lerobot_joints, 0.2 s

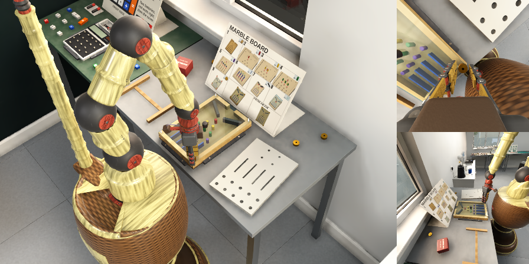R joints 3 -12 44 132 0 16 42, 294 -14 66, 0 0 -100, -72 -70 0, 33. Torso joints 162. Camera -386 -840 1499, 42 48 -77, 71 -70 -5
{"j1.pos": 3.3, "j2.pos": -12.0, "j3.pos": 44.0, "j4.pos": 131.9, "j5.pos": 0.0, "j6.pos": 15.8, "j7.pos": 42.3, "grip.pos": 25, "t1.pos": 161.9}

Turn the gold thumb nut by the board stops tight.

{"j1.pos": 3.3, "j2.pos": -11.9, "j3.pos": 44.0, "j4.pos": 131.9, "j5.pos": 0.1, "j6.pos": 15.8, "j7.pos": 12.7, "grip.pos": 25, "t1.pos": 161.9}
